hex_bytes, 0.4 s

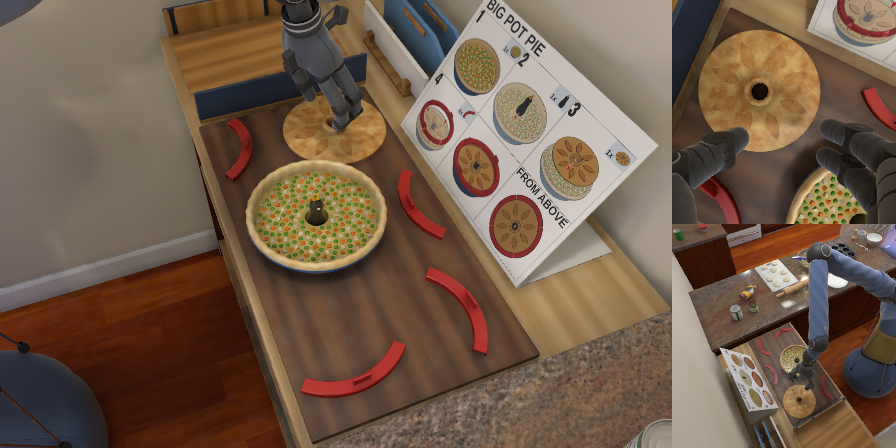R -14 684 819, 17 97 14, 68 -1 -73, 68, tips 0 -46 177, 15 44 178, -15 44 178. Base. Camera 819, 0 78 63, 100 0 0

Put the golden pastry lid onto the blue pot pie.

9CC60BA758125A589B8DE800800800800800800800800800800800800
